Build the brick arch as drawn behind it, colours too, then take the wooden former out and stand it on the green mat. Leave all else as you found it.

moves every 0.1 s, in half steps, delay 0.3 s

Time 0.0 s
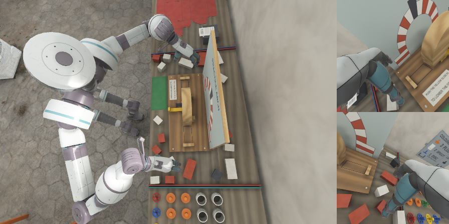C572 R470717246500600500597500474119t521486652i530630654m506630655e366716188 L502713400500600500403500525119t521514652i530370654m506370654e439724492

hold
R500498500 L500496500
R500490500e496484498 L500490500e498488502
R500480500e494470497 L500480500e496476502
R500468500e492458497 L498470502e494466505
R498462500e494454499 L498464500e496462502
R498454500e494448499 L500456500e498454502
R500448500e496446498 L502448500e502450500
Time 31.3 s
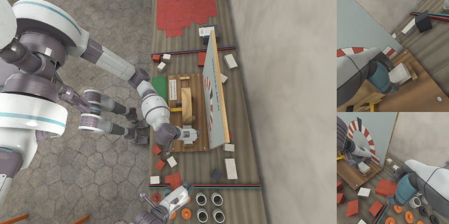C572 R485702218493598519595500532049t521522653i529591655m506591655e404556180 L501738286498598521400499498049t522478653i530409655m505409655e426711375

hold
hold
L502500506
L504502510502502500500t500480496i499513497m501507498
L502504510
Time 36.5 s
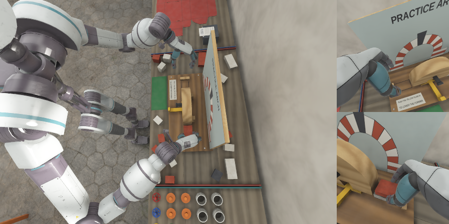C572 R502734285499591541600500502049t521522653i529591655m506591655e390683185 L498691383492596471401489491077t521491653i529394655m506394655e399706445

L560508570478480489500
L582522551477472483500
L597534539477466479500
L603536535477462475500
L605538533477460475500
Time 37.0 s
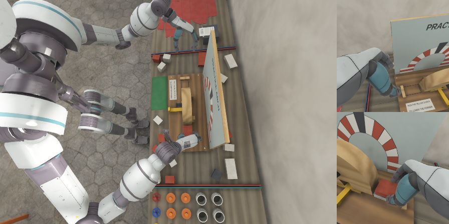C572 R502734286499591541600500502049t521522653i529591655m506591655e390683185 L504687407499589454402491484077t521491653i529394655m506394655e391706450

L605538533479460475500
L605542529483464477500
L603550523489472482500
L599560515498482490500
L596568507506492496500
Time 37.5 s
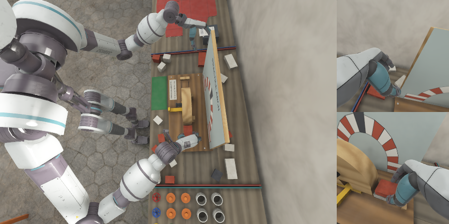C572 R502734285499591541600500502049t521522653i529591655m506591655e390683185 L531695417531576442411502455077t521491653i529394655m506394655e392715434

L594574503512500502500
L592578499514504506500
L590578499516504505500
L590580499516506505500
L588578499514506506500
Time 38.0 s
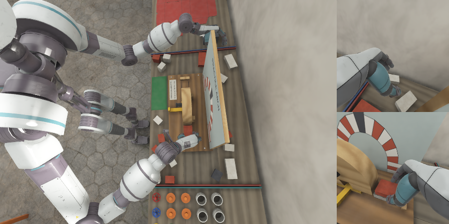C572 R502734285499591541600500502049t521522653i529591655m506591655e390683185 L555711421543572445417508445077t521491653i529394655m506394655e404715424

L582576499514504506500
L562570498512504504500
L542556497
L522536497506500500500
L510518496
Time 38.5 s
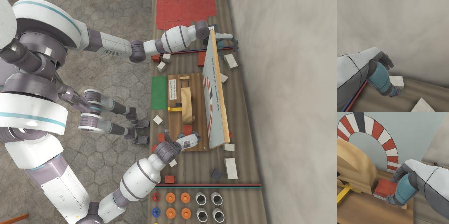C572 R502734285499591541600500502049t521522653i529591655m506591655e390683185 L577731422535580451413508451077t521491653i529394655m506394655e422706423

L502506498
hold
hold
hold
L500502500t500498500m500501500
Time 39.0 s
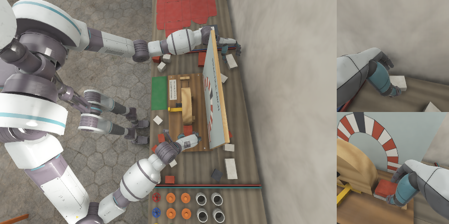C572 R502734285499591541600500502049t521522653i529591655m506591655e390683185 L583740422534582454413510452077t521491653i529394655m506394655e428703421

R498500502 L500510500t500495500i500503500m500504500
R498502504 L502522502t500494500i500504500m500505500
R498506506 L504536502i500504500m500505500
R500508508 L504546504t500496500i501504500m500505500
R500508508 L504542502t500497500i501505500m500505500
R500506506 L502532502t500497500i500505500m500506500
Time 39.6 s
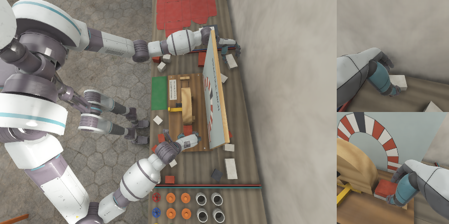C572 R502735286499591541600500502049t521522653i529591655m506591655e390683185 L583743422534582455413510452070t521487653i529396655m506397655e428703420

L502514502t500497500i500505500m500500499
L498506502500498500500t500496500i500505500
Lt500496500i500505500m500499500
Lt500496500i500506500
Lt500501500i500501500
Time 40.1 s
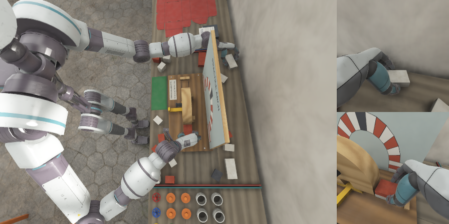C572 R502737287499591541600500502049t522522653i529591655m506591655e390685186 L584751423534582455413510452058t522482653i530403655m506403655e429702419

Lt500494499i500505499m500502499
Rt500519497i501488498 Lt501486498i500509498m500504499
R500500500t500510499i500494499m500496499 Lt501481497i500512498m500506499
R500500500498500500500t501500500i499500500m500499500
Rt500499500i499501500m500501500 L500492500t501481497i499514498m500507499
Ri500501500 L496480500500502500500
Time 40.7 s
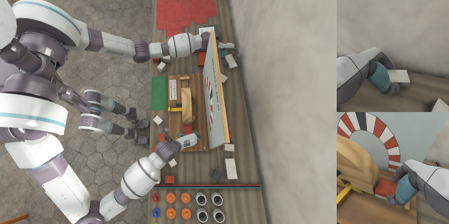C572 R502737287499591541600500502049t521522653i530591655m506591655e390685186 L583751423534582455413510452052t522478653i530407655m506403654e429702419

Ri500501500m500501500 L484460502500506502500
Rt500499500i500501500m500502500 L464442507500512504500
R498498500t500496500i500505500m500505500 L442432510500518506500
R498494500502500500500t500492500i500509500m500509500 L420434508502520506500
R500484496t500491500i500511500m500510500 L404444507502518506500
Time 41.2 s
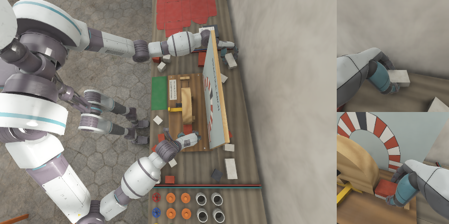C572 R502737287499591540600500502053t522519653i529593655m506593655e390685186 L581747423532583454412509454051t521478653i530408655m506404654e428703420

R500472488t500495500m500508500 L392456501502514504500
R503464472494498502500 L388466497502508500500
R505464454486496504500 L384472494502504498500
R510476434476494509500 L384478494502504498500
R513496416466494511500 L382480494502504498500
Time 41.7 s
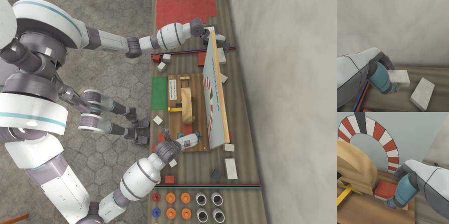C572 R502733286499591541600500502073t521511653i529604655m506605655e390683185 L559733425523585453406507466051t521478653i530408655m506404654e412707433

R519510403460494513500 L386482492502502498500
R523516401458494511500 L389484481502502498500
R537512411464494509500 L401492463500504498500
R556508426474494503500e532496509 L416502441498506500500
R576500446486492496500e535504517 L431512420494506500500e439526464
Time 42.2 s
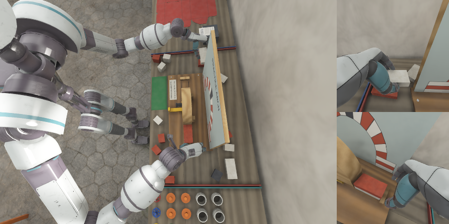C572 R505731265490598516599509506074t521511653i529605655m506605655e396672179 L530728423525586455406511467051t521478653i530408655m506404654e385715439

R595496461496488490500e537508521 L443518404494506500500
R609488471502488486500 L447518396494506500500
R609488473505488484500 L449520394494506500500
R609488475507488484500 L451522399494504500500
R609488475507488484500 L455524405494504500500
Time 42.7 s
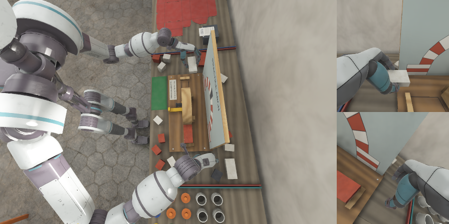C572 R523731249491600501599509512074t521511653i529605655m506605655e404670181 L511729405525585453405511471051t521478653i530408655m506404654e366721433

R607496475506494486500 L461528419494504500500
R601508471502504490500 L474532437t503480496m500505499
R583526469496514496500 L485528460
R563544472492524502500 L495520478498502500500
R539554477490524504500e531526545 L498512492
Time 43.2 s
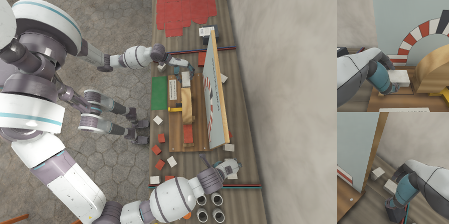C572 R551729242502600506598497520074t521511653i529605655m506605655e417671189 L500736381523582448404510473051t521478653i530408655m506404654e355726420

R522550487492518502500
R508538494494510500500
R502522496
R498510500500502500500 L500498500
hold
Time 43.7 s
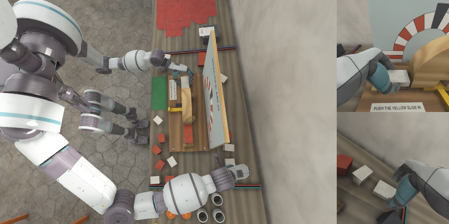C572 R563740236500600500600500505074t521511653i529605655m506605655e428675200 L499740377522582447404510474051t522478653i530408655m506404654e352727416

hold
hold
hold
R500506498t500503500i500499500m500498500 L500500496502500500500
R500514498498500498500t500507500i500496500m500495500 L502502492
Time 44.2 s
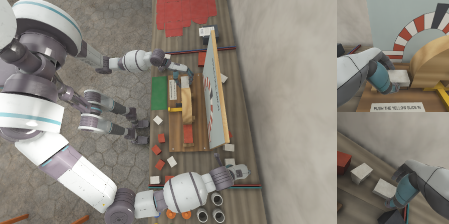C572 R563742236500600500600500504074t521511653i529605655m506605655e428676201 L499740377522582447404510474051t522478653i530408655m506404654e352727416

R500524500m500495500 L502504492
R500526500i500496500m500495500 L500508496
R502524498t500503500i501495500m500494500 L500516500
R500518498t500503500i501495500m500494500e504496500 L500522502
R500510500t500503500i500495500m500494500 L500520502
Rt500504500i500494500m500494500 L498514502
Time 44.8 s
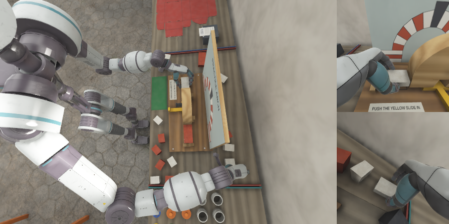C572 R563746236500600499600500504063t521517653i529601655m506600655e428677202 L499741375522582448404510474051t522478653i530408655m506404654e352727415

Rt500504500i500494500m500494500 L498510502
Rt500499500i500494500m500499500 L500506504t501481496
Rt500503499i500497499m500498499
Rt500511498i500494498m500496498 L500500502
Rt501519497i500490498m500494498
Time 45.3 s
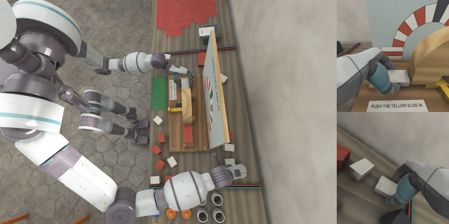C572 R563748236501600499600500504051t522520654i530592655m506592655e428677202 L499746376522582448404510474051t522478653i530408655m506404654e351727415

R500500500t501520497i500489498m500493498
Rt501520497i499488498
R500492500m501492498 L500500500t500490499i500506499m500502500
R500478500 L500500500502500502500t500499500i500500501m500501500
R502452498500502500500i500488498 Lt500501500i500499500m500499500
R504424494502506500500 L500500500502500500500
R500408492504506500500 Lt500501500i500499500m500499500
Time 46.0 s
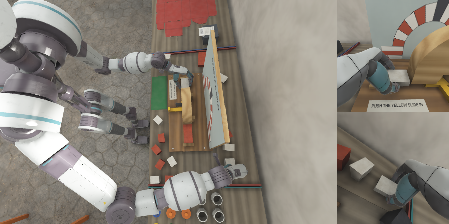C572 R563748236500600499600500504049t521522653i529591654m506591654e428677202 L499746376522582448404510474052t522478653i530408655m506404654e351727415

R490404490504506502500 Li500499500m500498500
R470418497504502502500 Lt500504500i500495500m500495500
R444444506504496502500 L500498502498500500500t500508500i500490500m500492500
R416470517504490502500e438490448 L498490504t500508500i500490499m500492500
R399484521506484500500e426490444 L494474510m500495500
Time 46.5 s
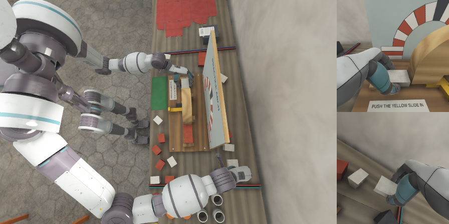C572 R563731234500600501600500500049t521522653i530590655m506591654e428671197 L499746376522583449404510475056t522481653i530406655m506402654e351727415

R389490525506480500500 L491458520502502500500m500499500
R387492526504480500500 L487448538504506502500i500499500m500501500
R385496528504480502500 L484444559508512504500
R385498528506480504500 L482444577510516506500
R393496533504484504500 L481446587512520506500
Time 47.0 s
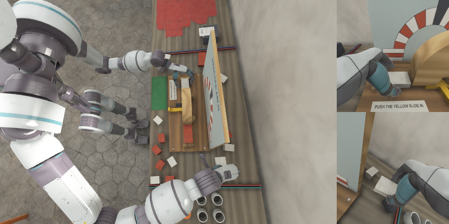C572 R542722238501600504600499509049t521522653i530590655m506591654e413666183 L498741378522583448404510475074t522489653i530395654m505393654e351726418

R403496543502488502500 L477448593514522508500
R422500562500496500500 L477448595516524507500
R443502582498508500500 L477448595516522505500e509432604
R461504601496516502500 L479450595516522505500e505432592
R472504613494520502500 L479450595516522505500e503430586
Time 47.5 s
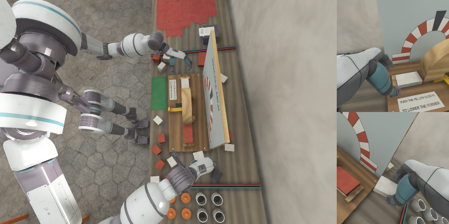C572 R515721246500600506597499523049t521522653i530590655m506591654e396657172 L493728397512588454401508489075t522490653i530395654m505394654e354716443

R479502613492522500500 L479448599518522503500e501424584
R481510607492522500500e548590575 L475452597518522503500e496426576
R485516589494516500500 L477452595516522503500e494430566
R488522566496510500500 L479450589516520502500
R493522542498506500500 L482456577514516502500
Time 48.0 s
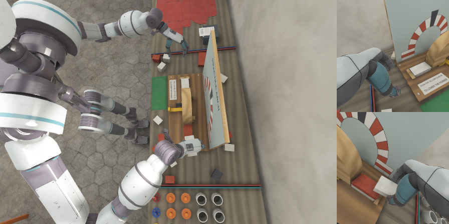C572 R505722270500600503599500511049t521522653i530590655m506591654e400670180 L487715422500594467401504510075t522490653i530395654m505394654e355698466

R497520522 L484470557512512502500
R500512508 L489482534508508502500
Rt502520497m500493499 L494490514
R500500500
hold
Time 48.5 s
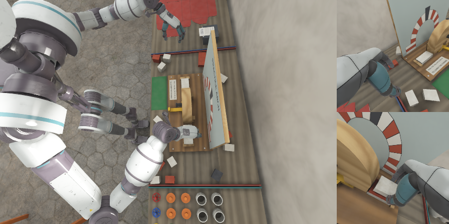C572 R502727286500600500600500501049t521522653i530590655m506591654e406683192 L482704443495598480403500525075t522490653i530395654m505394654e353683479

hold
hold
R500502504
R500506508
R500508512498500500500
R500508510
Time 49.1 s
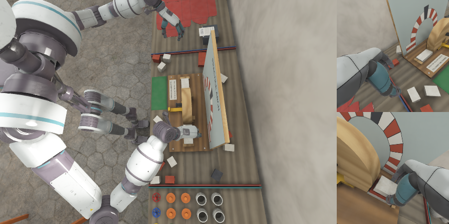C572 R502728286500600500600500501049t522522653i530591655m506591655e406683193 L481703445494598482404499527075t522490653i530395654m505394654e353681480

R500504508
hold
L500500500
hold
hold
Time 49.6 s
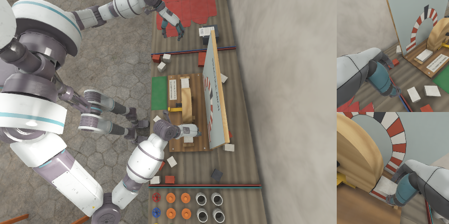C572 R502730288500600499600500501049t522522653i530591655m506591655e407685195 L481703445494598482404499527075t522490653i530395654m505394654e353681480

R500500500498500498500t501510499i500494499m500496499 L516512498
Rt499500500i500499500m500499500 L536524493500498500500
R500500500498500500500t500499500i500501500m500501500 L560540486500494500500
Rm500501500 L577550480498492500500
Ri500501500m500501500 L589558477500490500500e573538468
Rt500499500i500501500m500501500 L593562477500490498500
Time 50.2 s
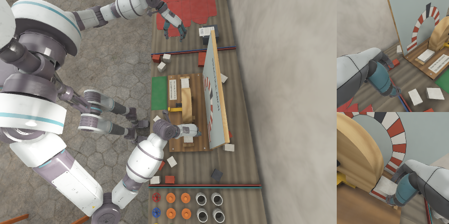C572 R502730288501600498600499501051t522520653i530591655m506592655e407685195 L486706444494598482403499526075t522490653i530395654m505394654e356682480

R500498500502500500500t500496500i500505500m500505500 L593564475500490498500
R500494500t500492500i500508500m500509500 L593564475500490498500
R500480498502500500500t500491500i500510500m500511499 L595562475500490498500
R498468494502500500500t500494500i500508500 L595562475500490498500
R491462478t500498500 L589562477502490498500
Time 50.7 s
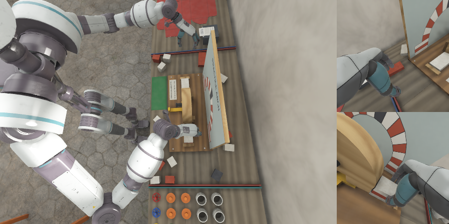C572 R502729288501600498600499501061t522516653i530597655m506598655e408685195 L510723438495598480402498518075t522490653i530395654m505394654e379692470

R483464461502502500500 L577562480502490498500
R474474435504504498500e454462445 L558552484
R465490415504504498500e432448432 L536540489500494498500
R459504399504504500500e420432422 L516526496
R459500395504504500500 L506508500502498496500
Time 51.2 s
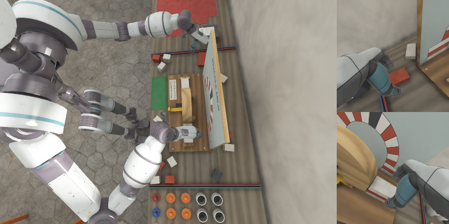C572 R500722283501600499600499500074t522510653i530605655m506605654e406681190 L530738433496598480401498511075t522490653i530395654m505394654e394697460

R459510395
R459510397500502502500
R461510397496498506500
R459514399490494510500
R457518401482494509500
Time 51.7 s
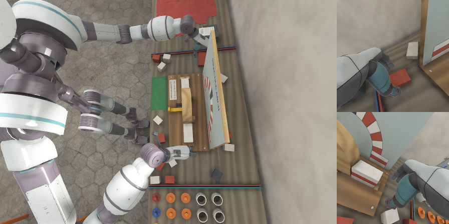C572 R490723258502600502600498498074t522510653i530605655m506605654e388663172 L533742432497598480400499509075t522490653i530395654m505394654e397700456

R451522407476496505500
R451524417474500499500
R454528431474502495500
R466530451478504495500
R479528471486502496500
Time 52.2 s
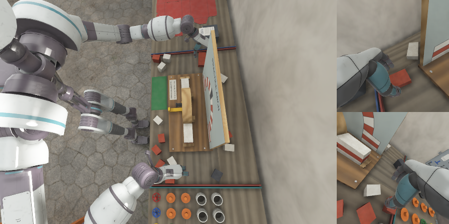C572 R478727232497599489600503501074t522510653i530605655m506605654e376638161 L533742432498598480400499509075t522490653i530395654m505394654e397700456

R492520486492502498500
R498510494496500500500
hold
hold
hold
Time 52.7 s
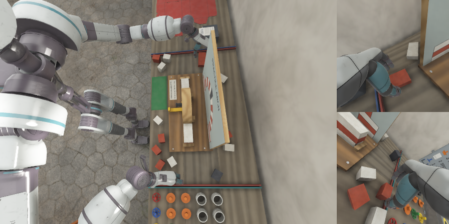C572 R472733222500597476600499499074t522510653i530605655m506605654e372632159 L533742432498598480400499509075t522490653i530395654m505394654e397700456

R502510502t500502500i500499500m500498500 L500508500t500498500i500502500m500502500
R502520504t500505500i500495500m500495500e496526504 L500516500t500495500i500505500m500505500
R502524508502500502500m500495500e486548508 L500518498t500495500i500505500m500505500
R502518506t500504500i500495500m500495500e470560511 L500512500t500495500i500505500m500505500
R498516500t500504500i500495500m500495500e458568515 L500510500t500496500i500505500m500505500
R500512498i500495500m500495500e453574519 L500508500t500496500i500505500m500505500
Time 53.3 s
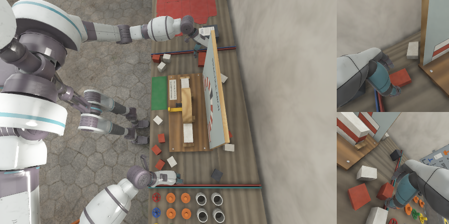C572 R472735223500597475600500499070t522512653i530603655m506603654e372635160 L533744432497598480400499509071t522488653i530397654m505396655e397700455

R500516500t500504500i500495500m500495500e451582526 L500514500t500496500i500505500m500505500
R500516498t500504500i500494500m500495500e449588534 L500514500t500496500i500505500m500505500
R504514502t499504500i500494500m500495500e437610548 L502510502t499496500i500505500m500505500
R502518504t499499500i500494500m500495500e428636570 L498514500t499496500i500505500m500505500
R498518498i500499500m500495500e423642588 L498514500t500501500i500501500m500501500
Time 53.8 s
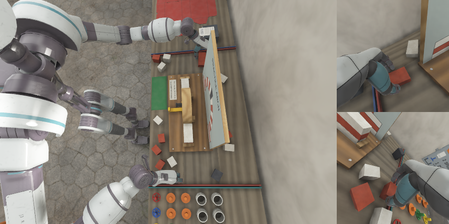C572 R473739223499597477600501499056t522518653i530595655m506595654e362652164 L533747432497598480400499509056t522481653i530405654m506405655e396701454

R494512494t501507499i500496499m500499499e444596568 L498512500500500502500t500494499i500503499m500502499
R496506494t502516498i500492498m500498499e473540531 Lt501486498i500508499m500504499
R500502498t502522496i500488497m500496498 Lt501480497i500512498m500506498
Rt502520497m500495499
Rt502520497i499487498m500494499 Lt501480497i500513498m500507499
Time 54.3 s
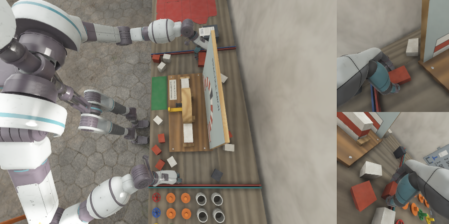C572 R472743223499597477600501499051t521519653i530590655m506590655e346681180 L533749432497598480400499509051t521479653i530408654m506408655e396701454

Rt502520497
hold
R500496502 L500498498
R500484502 L496488496
R502464504 L486474490
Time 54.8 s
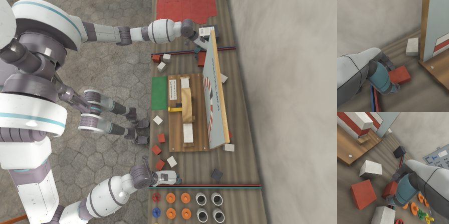C572 R472743222499597476600500499049t521521653i529590655m506590654e345682181 L533749432497598480400499509049t521478653i530410655m505409655e396701454

R504444506504500500500e512482486 L469460481
R508434516512500500500e514482486 L447456470500498500500
R515430530524500499500e516484488 L427460456500496500500
R525428545536498499500e520490491 L416462449e430512508
R532434557546498499500e522502499 L412468445500498500500
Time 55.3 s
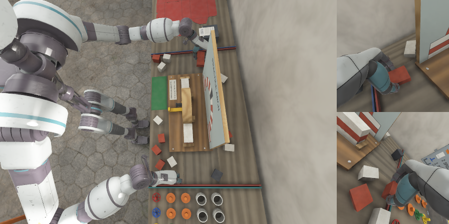C572 R473735224499598478600500499049t521521653i529590655m506590655e346679179 L529744429497598480400499509049t521478653i530409655m505409655e394701455

R536442565552498498500e522516507 L412474439498496502500t503480497
R540448571558498498500e522526515 L420470432
R542460575560498498500e523540525 L428474424498496502500
R547468581562498498500e525554537 L439476418500496502500
R547482585564498498500 L453482409500496502500
